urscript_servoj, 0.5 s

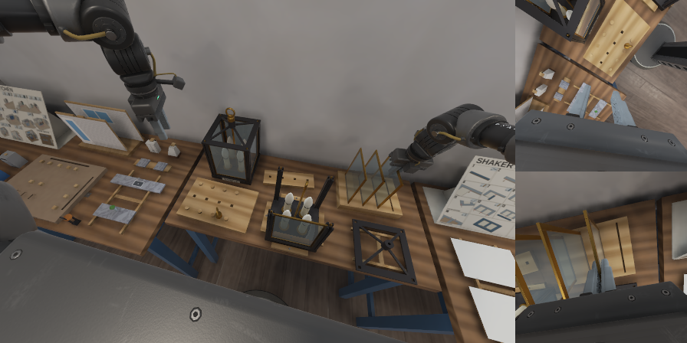R joints 92 28 -125 56 -51 13 122, 692 -376 190, 21 1 -98, 5 -100 0, 4. L joints 127 49 -127 106 -77 21 -108, 491 401 394, 0 0 -100, -94 -34 0, 38. Torso joints 932. Base. Head 14 52. Camera 123 18 771, 60 15 -79, 25 -97 0
servoj([1.5995, 0.4969, -2.1794, 0.9826, -0.8815, 0.2291, 2.1365]) # right
rq_move(246) # right
servoj([2.2223, 0.8618, -2.2119, 1.8524, -1.3432, 0.3593, -1.8926]) # left
rq_move(167) # left
set_torso([0.932])
set_base([0.000, 0.000, 0.0000])
set_head([0.2488, 0.9072])

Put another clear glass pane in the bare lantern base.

servoj([1.6433, 0.5132, -2.1666, 1.0238, -0.9223, 0.2262, 2.1409]) # right
rq_move(255) # right
servoj([2.2244, 0.8652, -2.2117, 1.8572, -1.3438, 0.3581, -1.8911]) # left
set_base([0.000, 0.000, 0.0003])
